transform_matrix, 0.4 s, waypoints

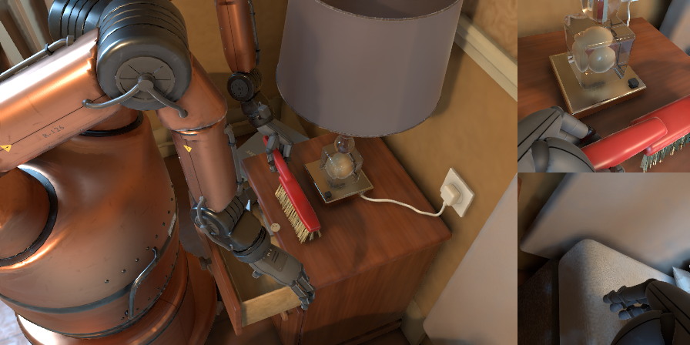R 428 27 731, 0 0 -100, 100 0 0, 81, tips 13 -10 103, 18 89 104, 3 90 105, -11 90 102. L 288 359 613, 20 -73 -65, -69 -58 44, 0, tips 12 -30 103, 15 -45 104, 4 -36 103, -10 -39 102. Camera 552 -374 1550, -25 58 -77, 92 40 0
right matrix: 0.000 1.000 0.000 0.428 1.000 0.000 -0.001 0.027 -0.001 0.000 -1.000 0.731; gripper: 0.081; thumb: 0.013 -0.010 0.103; index: 0.018 0.089 0.104; middle: 0.003 0.090 0.105; ring: -0.011 0.090 0.102
left matrix: 0.700 -0.686 0.197 0.288 -0.361 -0.578 -0.732 0.359 0.616 0.442 -0.652 0.613; gripper: 0.000; thumb: 0.012 -0.030 0.103; index: 0.015 -0.045 0.104; middle: 0.004 -0.036 0.103; ring: -0.010 -0.039 0.102

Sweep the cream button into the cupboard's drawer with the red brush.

right matrix: 0.000 1.000 0.000 0.428 1.000 0.000 -0.001 0.027 -0.001 0.000 -1.000 0.732
left matrix: 0.697 -0.688 0.201 0.289 -0.359 -0.577 -0.733 0.359 0.621 0.439 -0.650 0.605; thumb: 0.012 -0.042 0.098; index: 0.016 -0.033 0.099; middle: 0.004 -0.035 0.102
